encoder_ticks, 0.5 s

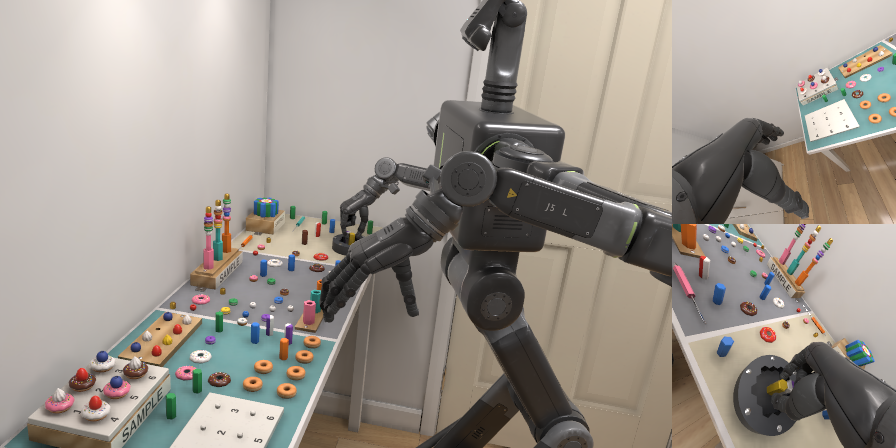R joints -43 33 52 102 79 -66 -50, 181 -552 847, -1 1 -100, 98 21 0, 10, tips 15 29 125, 15 65 125, 7 44 67, -10 41 60, -21 40 54. L joints 94 116 -79 133 87 -67 19, 276 439 1113, 0 0 -100, -100 0 0, 96, tips 15 12 123, 21 -106 124, 4 -106 125, -13 -107 122, -28 -104 102. Torso joints 367. Base. Camera 409 1195 1503, -9 -94 -33, -99 7 7
1557,2427,2642,3209,2952,1294,1482,10,15,29,125,15,65,125,7,44,67,-10,41,60,-21,40,54,3123,3363,1145,3561,3036,1288,2269,96,15,12,123,21,-106,124,4,-106,125,-13,-107,122,-28,-104,102,367,0,0,2048

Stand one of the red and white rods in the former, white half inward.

1528,2445,2700,3259,2961,1257,1546,10,15,29,125,15,64,125,6,44,71,-10,40,65,-21,39,60,3123,3363,1145,3561,3036,1288,2269,96,15,12,123,21,-106,124,4,-106,125,-13,-107,122,-28,-104,102,367,0,0,2048
